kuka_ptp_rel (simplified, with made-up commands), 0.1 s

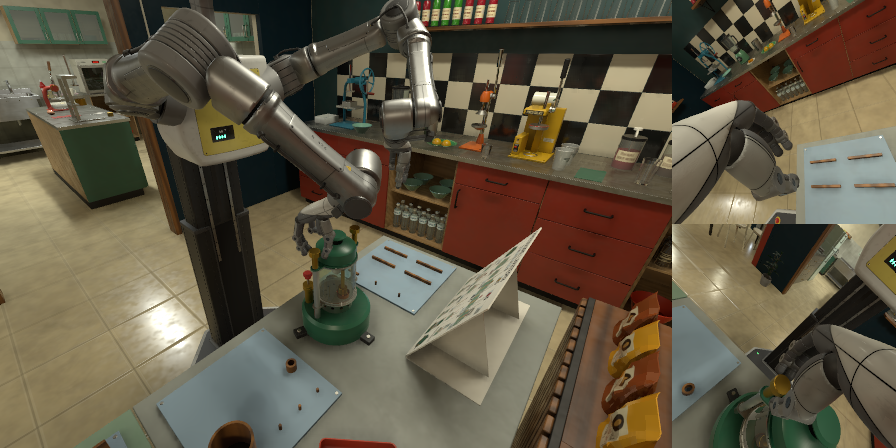R joints 101 28 -126 77 -36 78 25, 525 -74 282, 1 2 -100, -97 -23 -1, 32, tips 15 26 134, 26 75 135, 6 75 136, -11 43 71. L joints 109 53 -126 99 -75 87 -12, 523 292 352, 0 0 -100, 42 -91 0, 33, tips 14 -26 134, 25 -75 136, 7 -75 135, -11 -44 72. Torso joints 888. Base. Camera 980 -506 700, -59 65 -48, 74 67 0

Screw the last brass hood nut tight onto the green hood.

R: PTP_REL {A1 1.23, A2 -1.77, A3 0.26, A4 0.93, A5 -4.95, A6 1.13, A7 -6.21}
R: GRIP(32.4)
L: GRIP(33.2)
